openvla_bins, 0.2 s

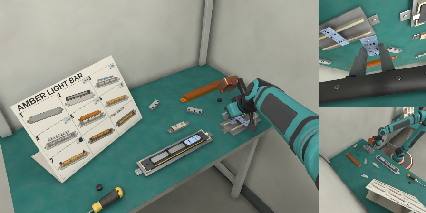R 280 38 992, -20 34 92, -92 25 -30, 25. Camera 732, -1 -78 -63

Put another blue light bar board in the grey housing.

111 129 117 127 149 145 0
